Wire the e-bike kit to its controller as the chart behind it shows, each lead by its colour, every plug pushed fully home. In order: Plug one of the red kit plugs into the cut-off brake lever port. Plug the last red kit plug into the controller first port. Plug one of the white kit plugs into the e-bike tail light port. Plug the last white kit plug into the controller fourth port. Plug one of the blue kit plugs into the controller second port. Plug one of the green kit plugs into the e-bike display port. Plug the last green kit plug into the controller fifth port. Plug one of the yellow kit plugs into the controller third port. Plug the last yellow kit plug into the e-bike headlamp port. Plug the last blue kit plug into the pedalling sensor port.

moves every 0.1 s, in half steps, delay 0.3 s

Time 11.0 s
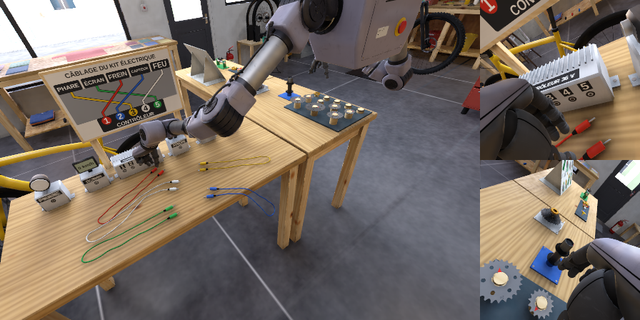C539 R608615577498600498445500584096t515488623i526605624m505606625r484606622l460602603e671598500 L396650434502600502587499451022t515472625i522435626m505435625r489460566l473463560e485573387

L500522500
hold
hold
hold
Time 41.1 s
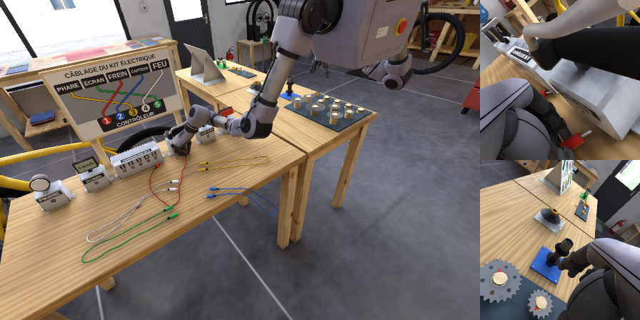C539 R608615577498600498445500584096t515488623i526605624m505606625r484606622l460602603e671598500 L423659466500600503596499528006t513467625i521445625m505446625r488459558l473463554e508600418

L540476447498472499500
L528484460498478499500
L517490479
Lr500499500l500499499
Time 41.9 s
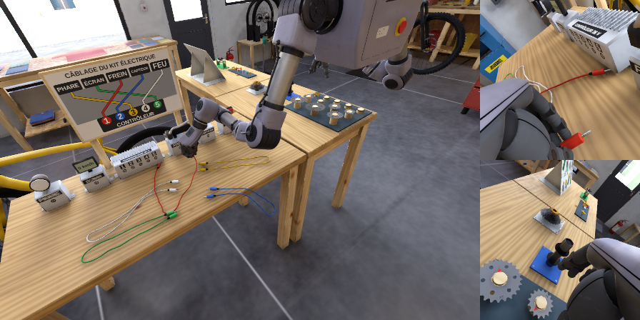C539 R608615577498600498445500584096t515488623i526605624m505606625r484606622l460602603e671598500 L436649448499600502582500557006t513467625i521445625m505446625r488458556l472460551e513598400

L460526547499492497500
L456528552498492499500
L455524556
L455516556
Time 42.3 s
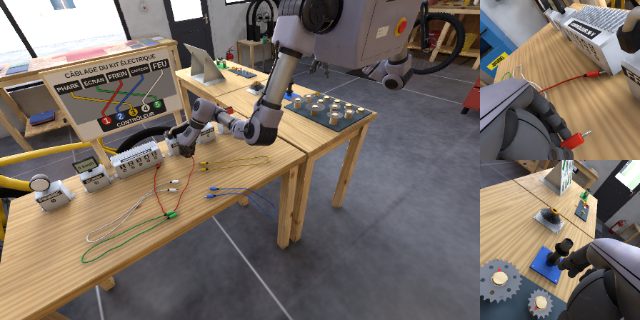C539 R608615577498600499446500584096t515488623i526605624m505606625r484606622l460602603e671598500 L431652453500600501580499560006t513467625i521445625m505446625r488457556l472460551e511599407

L466508543
L482502525
hold
L499500502
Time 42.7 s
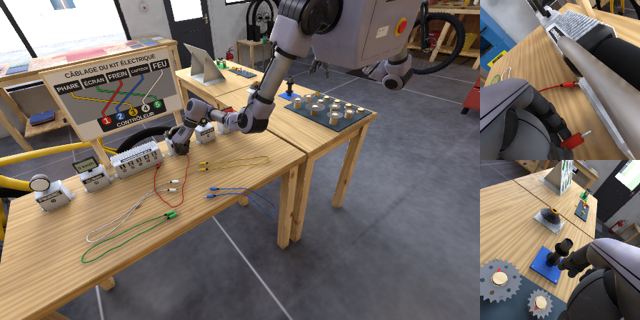C539 R608615577498600499446500584096t515488623i526605624m505606625r484606622l460602603e671598500 L422656464501600500578499562006t513467625i521445625m505446625r488457556l472460551e505599426

hold
hold
L497498503
L496498505
hold
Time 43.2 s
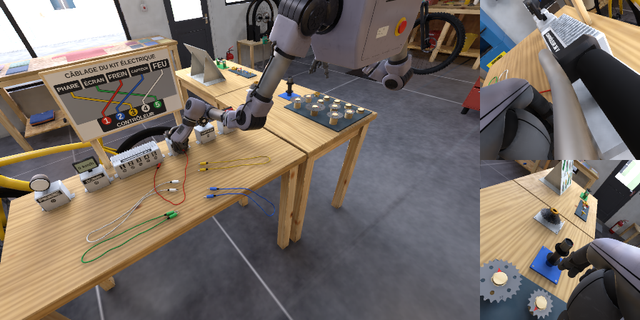C539 R608615577498600498445500584096t515488623i526605624m505606625r484606622l460602603e671598500 L420657466500600500578500562006t513467625i521445625m505446625r488457556l472460551e504598431

hold
hold
L499500502
L499500504
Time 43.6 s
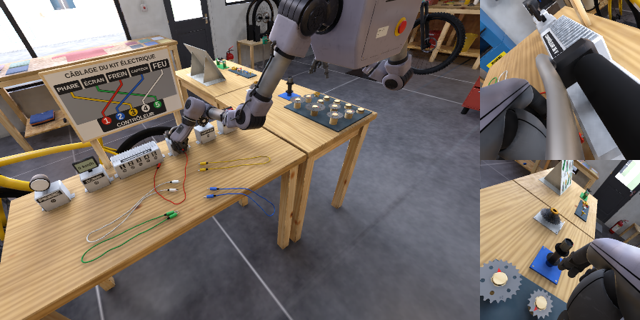C539 R608615577498600498445500584096t515488623i526605624m505606625r484606622l460602603e671598500 L420656467500600500578500562006t513467625i521445625m505446625r488457556l472460551e504598432

hold
hold
hold
L497500503
L496500505
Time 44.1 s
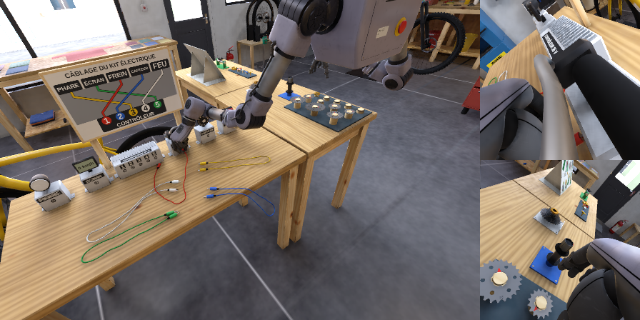C539 R608615577498600498445500584096t515488623i526605624m505606625r484606622l460602603e671598500 L420656468500600500578500562006t513467625i521445625m505446625r488457556l472460551e504598432

L495500509
L494498510
L494498510502500501500
hold
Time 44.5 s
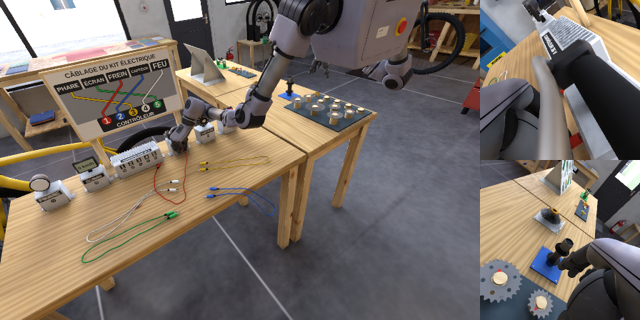C539 R608615577498600498445500584096t515488623i526605624m505606625r484606622l460602603e671598500 L419656468500600500578500562006t513466625i521445625m505446625r488457556l472460551e503598433

L498498506
hold
hold
L496498509t504484495i499509497m500506497
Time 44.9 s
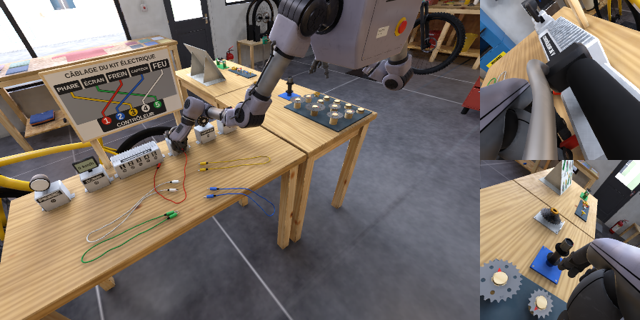C539 R608615577498600498445500584096t515488623i526605624m505606625r484606622l460602603e671598500 L419656469500600500578500562006t512466625i521445625m505446625r488457556l472460551e503598434

L492496514501500503500t504478492i499512495m500509495
L491496518503502503500t505477492i499513495
L489494522m500510495
L488494525
